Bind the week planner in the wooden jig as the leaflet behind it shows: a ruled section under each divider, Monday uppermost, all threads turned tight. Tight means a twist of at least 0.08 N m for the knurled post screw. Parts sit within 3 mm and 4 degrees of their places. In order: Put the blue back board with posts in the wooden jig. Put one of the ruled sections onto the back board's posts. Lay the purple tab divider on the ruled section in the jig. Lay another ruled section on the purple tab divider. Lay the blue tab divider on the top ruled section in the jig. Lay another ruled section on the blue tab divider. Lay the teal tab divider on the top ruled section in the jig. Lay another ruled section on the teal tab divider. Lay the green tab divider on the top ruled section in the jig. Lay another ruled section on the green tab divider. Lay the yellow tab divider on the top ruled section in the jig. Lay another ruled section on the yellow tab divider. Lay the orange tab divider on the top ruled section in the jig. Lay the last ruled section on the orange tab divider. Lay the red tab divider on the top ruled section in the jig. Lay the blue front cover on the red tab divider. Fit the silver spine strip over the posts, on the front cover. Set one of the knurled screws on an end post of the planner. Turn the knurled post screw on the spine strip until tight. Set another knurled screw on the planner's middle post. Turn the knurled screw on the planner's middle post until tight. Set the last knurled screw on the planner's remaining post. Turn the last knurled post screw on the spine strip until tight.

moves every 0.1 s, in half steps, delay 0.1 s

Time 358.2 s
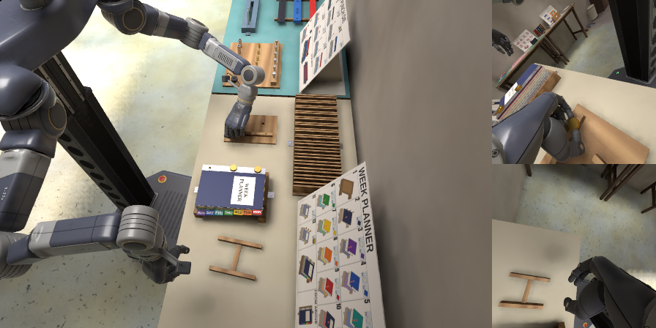C557 R449693307534582546451557434029t514525624i523568626m507569625r490540566l478539559e368649298 L478736439500600500556500583011t517472607i517435608m506456574r490459565l478461560e442676513

L498498501t500501500i500501500
L498492501t500498498i500503498m500500499l501500499
L497476499t501493497i501506497m500500497r500500497l501500497
L496458495t501490496i502509495
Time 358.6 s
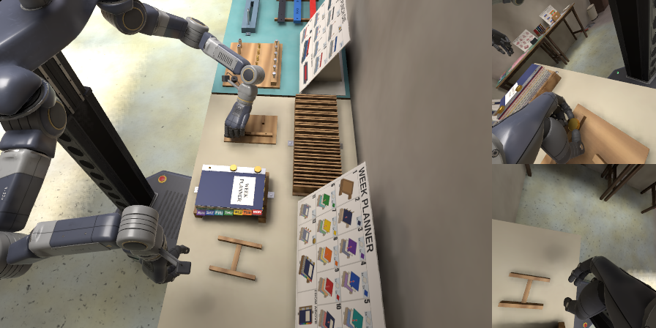C557 R449693307534582546451557434029t514525624i523568626m507569625r490540566l478539559e368649298 L478735439500600500556500583010t517472606i518437607m506456573r490459565l479461559e442676513

L490434478t501492497m500500497r500500497l501500497
L485416458t501490496i502511495m500500497r500500497l500500498
L478420438m500500497l500500498e541476483
L472432425t501490496m500500497r500500497l500500498e548478471
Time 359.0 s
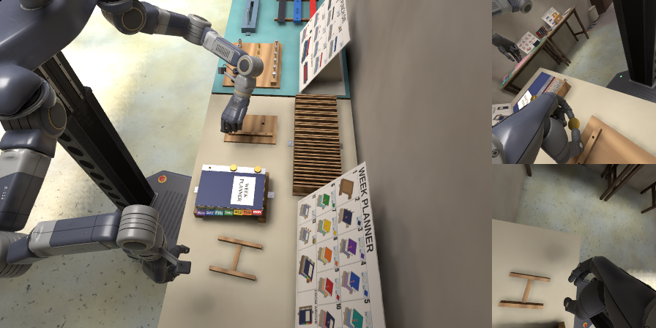C557 R449693307534582546451557434029t514525624i523568626m507569625r490540566l478539559e368649298 L476720433500600500556500583008t518470606i518437607m506456569r490459561l479461556e446673513

L469444413m500500497l500499498e549484458
L467454405m500500497r500499497l500499498e549486444
L466466401e548488436
L464478402m500499497l500499498e543492430
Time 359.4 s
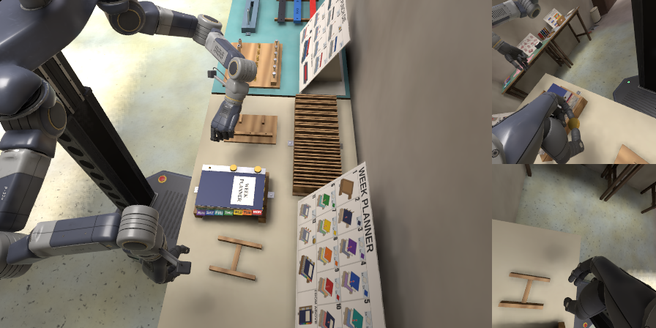C557 R449693307534582546451557434029t514525624i523568626m507569625r490540566l478539559e368649298 L469709413500600501556500583008t518470606i518437608m506456565r490459558l479460553e456669504

L464494402r499499498e536496426
L466508408e527500426
L476522434e513506446
L489532466
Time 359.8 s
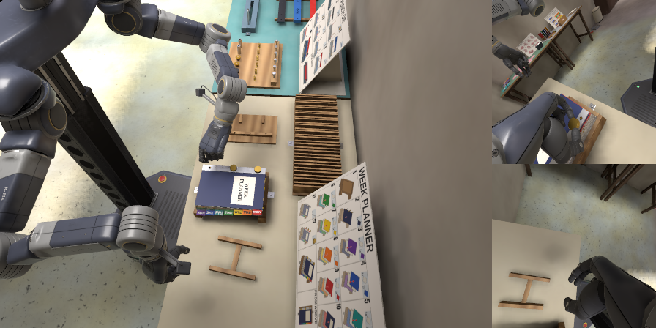C557 R449693307534582546451557434029t514525624i523568626m507569625r490540566l478539559e368650298 L462709392500600501556500583009t518470606i518437608m506455563r490458556l478459551e465667488

L495524489
L498510501
L499502503
hold
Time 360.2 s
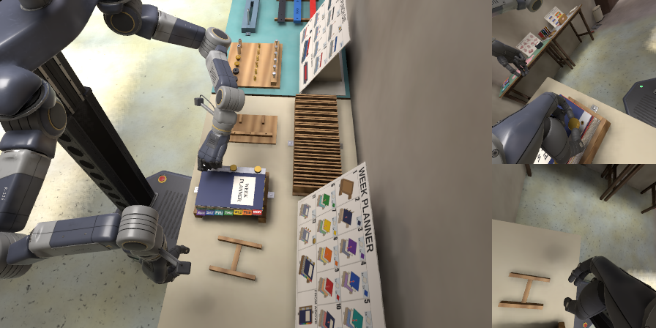C557 R449693307534582546451557434029t514525624i523568626m507569625r490540566l478539559e368649298 L461713389500600500556500583009t518470606i518437608m506455563r490458556l478459551e464669484

hold
hold
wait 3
L493506503
L487514501
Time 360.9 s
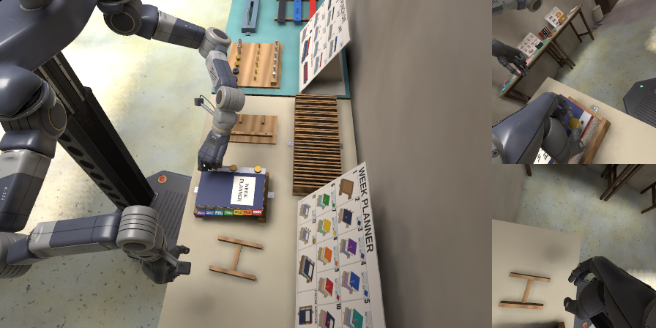C557 R449693307534582546451557434029t514525624i523568626m507569625r490540566l478539559e368649298 L461713389500600500556500583009t518470606i518437608m506455563r490458556l478459551e464669484

L487516501
L490514502
L495510503
L497508503
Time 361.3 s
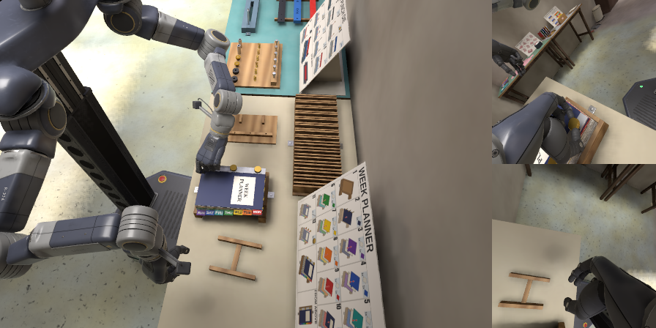C557 R449693307534582546451557434029t514525624i523568626m507569625r490540566l478539559e368649298 L459716389500600500556500583009t518470606i518437608m506455563r490458556l478459551e463671484

L499506503
L499504503
hold
Lt501491496i501510496r500499500
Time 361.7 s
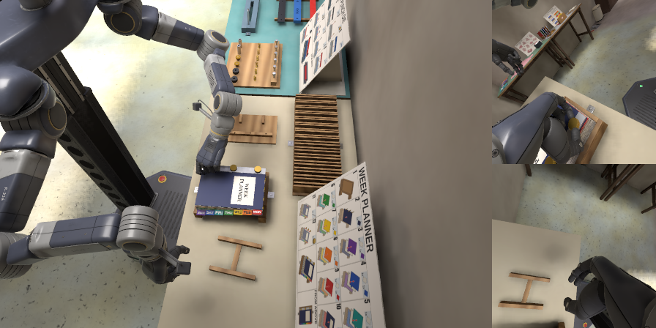C557 R449693307534582546451557434029t514525624i523568626m507569625r490540566l478539559e368649298 L459718389500600500556500583008t518470606i518437607m506455563r490458556l478459551e462672484

hold
hold
Lt502492496
L499500503500506500500
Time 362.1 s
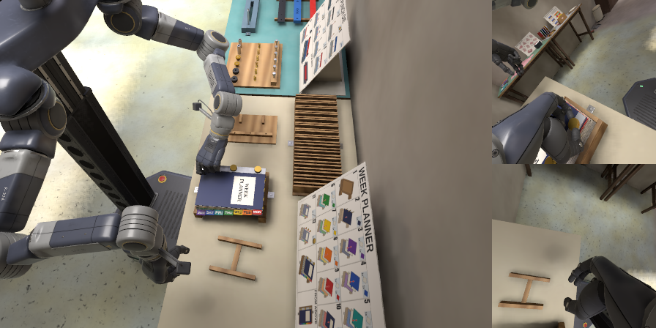C557 R449693307534582546451557434029t514525624i523568626m507569625r490540566l478539559e368649298 L459718389500600500556500583008t517470607i518437608m506455563r490457556l478459551e462672484

L498500501500540500500
L498500501502578499500
L498500501502596499500e536456411
L498500501500600500500
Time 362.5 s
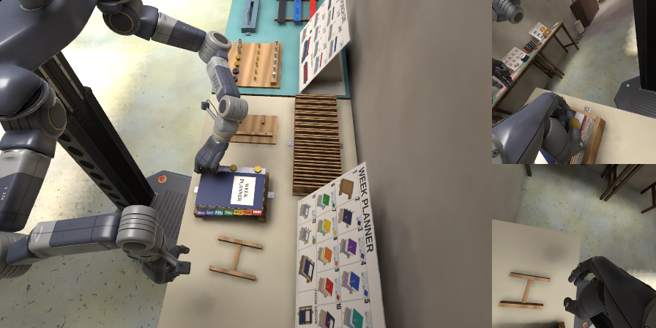C557 R449693307534582546451557434029t514525624i523568626m507569625r490540566l478539559e368649298 L459718389500600500578500563008t519470606i518437608m506455563r490457556l478459551e466669477

L496500502499600498500
L496500502499600498500e507458400
L496500502500600500500
L498500501500598500500
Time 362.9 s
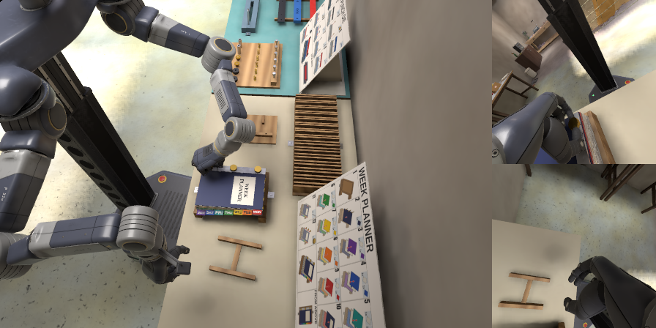C557 R449693307534582546451557434029t514525624i523568626m507569625r490540566l478539559e368649298 L458718389500600500600500493008t519470606i518437608m506455563r490457556l478459551e470660457

L498500501500598500500e485464419
L498500501499592498500t499495498i501507497
L499500503499558498500t500498499i501503499
L499500503499516498500t500501500i500499500
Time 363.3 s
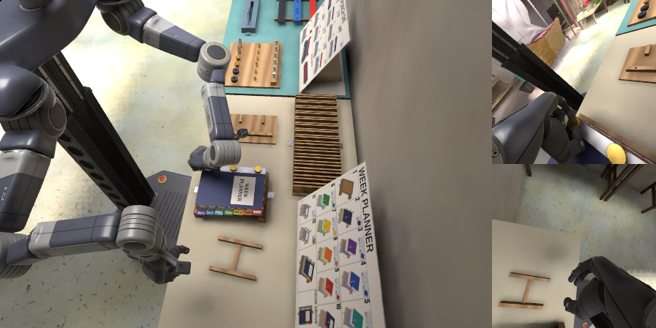C557 R449693307534582546451557434029t514525624i523568626m507569625r490540566l478539559e368649298 L458718389499600500570500429008t520469606i518437608m506455563r490457556l478459551e467653440

L499502503500462500500t500503501i500498500
L499502503500420500500t500504502i500498500e513520547
L502500504500404500500t500504500i500498500
L502498504500402500500t500502499
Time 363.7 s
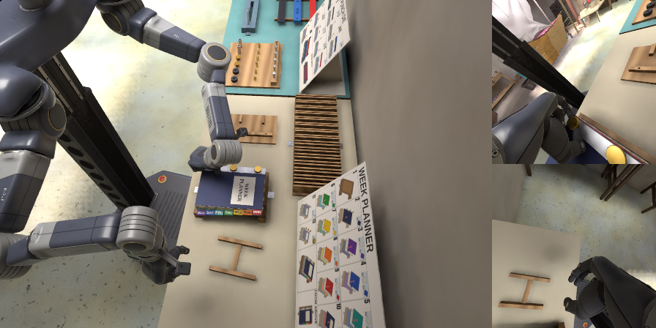C557 R449693307534582546451557435029t514525624i523568626m507569625r490540566l478539559e368649298 L458718389500600500584500445012t520472607i518435608m506455563r490457556l478459551e468655444

L499500503500402500500t499500499i499498500m500500502r500501501l500501501e506536590
L499500503500402500500m500501506r500502504l500501504
L499498503500402500500t499500500r500501504l500501503
L499498503497402499500t499500500m500501504r500500503l500500503e481538597
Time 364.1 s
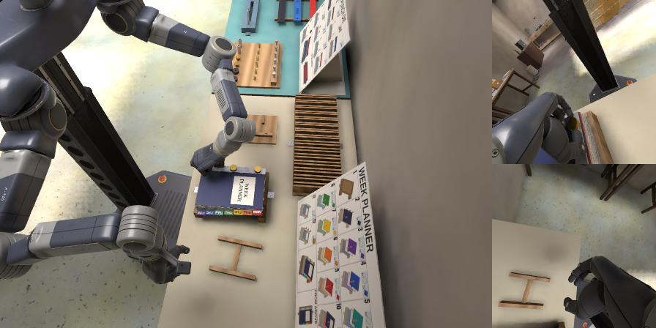C557 R449693307534582546451558434029t514525624i523568626m507569625r490540566l478539559e368650298 L458718389500600501599500515014t519474607i517433608m506456565r490458558l478460553e469662463

L499498503497402499500m500500503r500500502
L500500504500402500500t499500500m500500504r500500502l501500502
L500500504500402500500r500500502e463532572
L497498503498402501500m500500503r500500502l500500502
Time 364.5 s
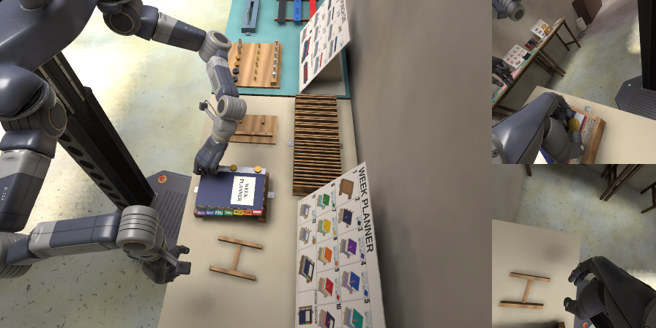C557 R449693307534582546451557434029t514525624i523568626m507569625r490540566l478539559e368650298 L459718389500600501562499578014t518474606i517432608m506456571r490459561l478460556e464671482

L497498503498402501500r500500502l500500502
L497498503500402500500r500500502
L497498503500402500500r500500502
L499500503500400500500l501501501
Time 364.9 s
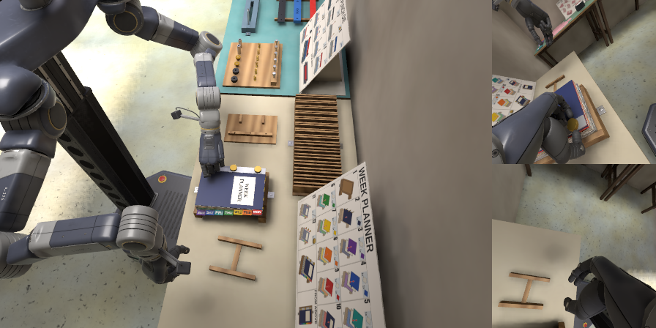C557 R449693307534582546451557434029t514525624i523568626m507569625r490540566l478539559e368650298 L459718389500600500494500600014t518474606i517432608m506456574r490459564l478460558e454679492

L499500503500400500500r500501501
L499500503502400499500t500496500i501505500r500501501
L499502503502400499500t500495500e467532423
L498504505502408499500i501506500
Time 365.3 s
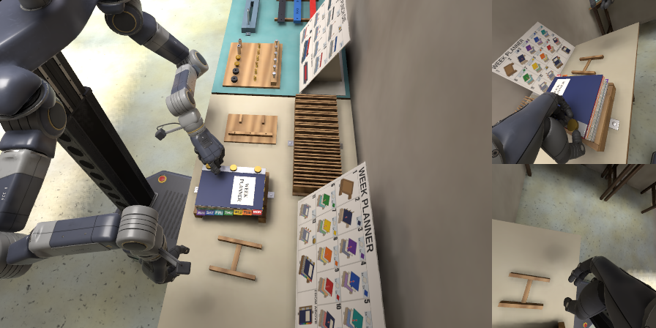C557 R449693307534582546451557434029t514525624i523568626m507569625r490540566l478539559e368649298 L459718389499600499428500569013t518473606i517433608m506456574r490460566l479461559e440692483

L498502505504442498500t500500499i500501499
L498502505504484498500t501495497i501506496m500500498r500500498l500500499
L500502504502540499500t501489495i502511493m500500497r500500497l500500497e506496532
L500502504503584501500t501486494i502514493m500500497r500500497l501500497
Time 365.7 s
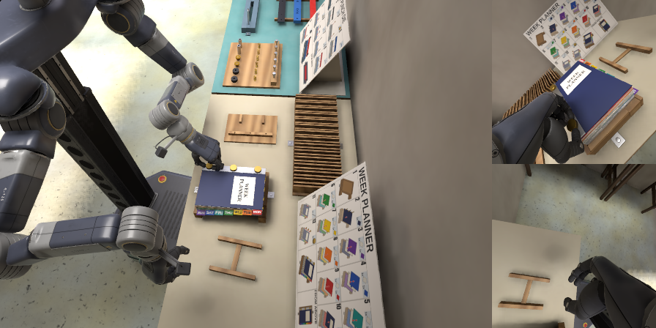C557 R449693307534582546451557435029t514525624i523568626m507569625r490540566l478539559e368649298 L459718389500600499406500533009t518471606i518437608m507456573r490460566l479461559e437694473

L500502504502602499500m500500497r500500497e529472577
L499502503500606500500t500485494i503515493m500500497r500500497l501499498
L501502502500606500500t500486494m500500497l500500498
L501504502500604500500t500487494i503514493m500500497r500500497l500500498
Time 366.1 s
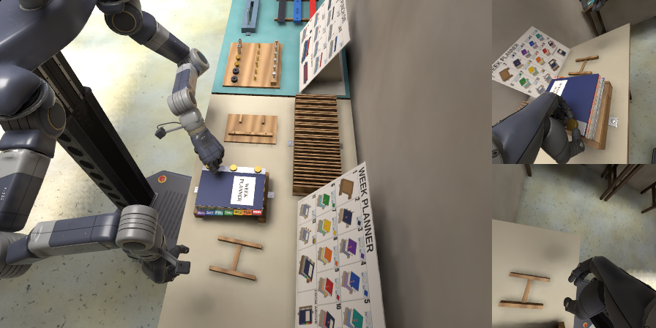C557 R449693307534582546451557434029t514525624i523568626m507569625r490540566l478539559e368649298 L458718389500600500448500586008t518470606i518437608m507456569r490460562l479461556e444689487

L501504502500602500500i502513493m500500497l500500498
L501504502501602502500t500489495i501512494m500500497r500499497l500499498
L500504500501602502500m500500497l500499498
L502504499500604500500m500499498
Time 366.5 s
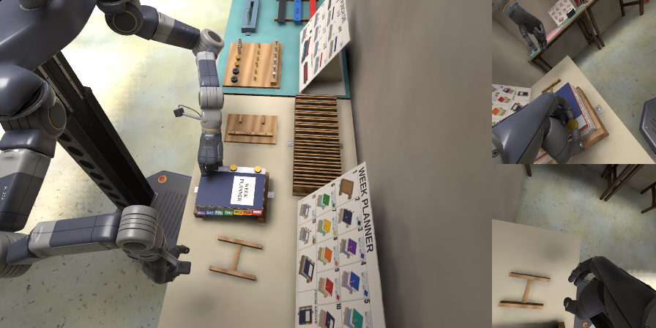C557 R449693307534582546451557434029t514525624i523568626m507569625r490540566l478539559e368649298 L458718390500600501522499597008t519470606i518437608m507456565r490460559l479460553e459674490

L502504499498606501500r500499499l500499499
L499504498498606501500
L499504498500606500500t498490496i502511495m500499499l500499499
L498504496500606500500r499499499e520456390
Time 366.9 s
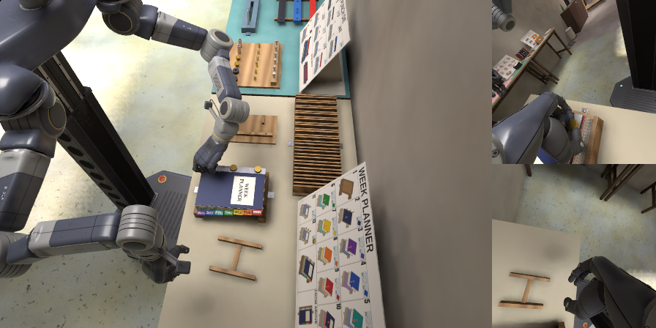C557 R449693307534582546451557434029t514525624i523568626m507569625r490540566l478539559e368649298 L458718390500600500584500554009t520470606i518437608m507455563r490458557l478459551e467666475

L498502496500606500500
L497502497500606500500r500499499
L497502497500606500500e490462397
L496502495501602502500t498492497i502509496
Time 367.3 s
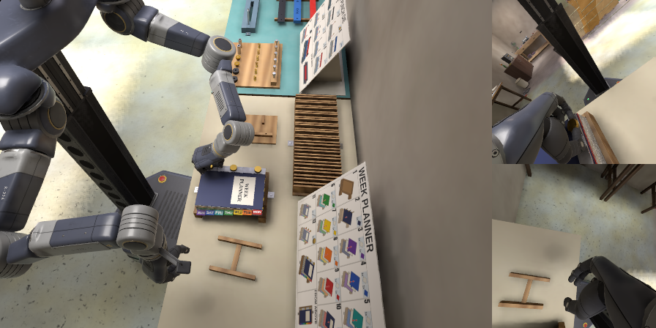C557 R449693307534582546451557434029t514525624i523568626m507569625r490540566l478539559e368649298 L458718390500600500598500479009t519470606i518437608m507455562r490458556l478458551e470658454

L496502495501566502500t499497499i500504499
L494502496500526500500t500501500i500499500
Lt500503500i500498500
L495502498500502500500t499504500i499497500
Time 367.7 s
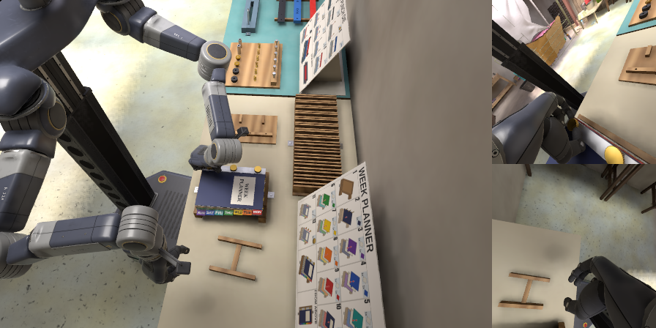C557 R449693307534582546451557434029t514525624i523568626m507569625r490540566l478539559e368649298 L458718390500600500576500435010t520470606i518437608m507455562r490457556l478458551e468653442

Li499497500
hold
L499498503
hold
